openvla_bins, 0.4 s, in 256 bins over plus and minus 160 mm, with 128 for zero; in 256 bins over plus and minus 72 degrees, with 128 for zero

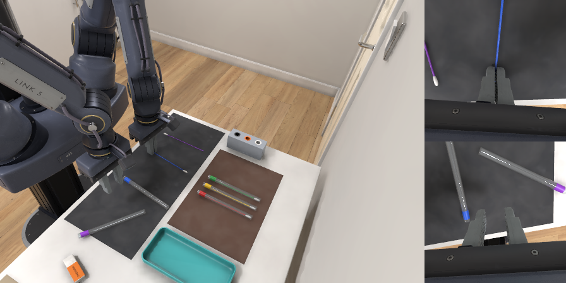R -243 103 701, -7 71 70, -57 55 -62, 26. L -184 24 872, -7 71 70, -57 55 -61, 1. Camera 651, 6 -71 -70

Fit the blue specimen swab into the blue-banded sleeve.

131 126 133 128 128 128 60 134 107 114 128 126 127 0
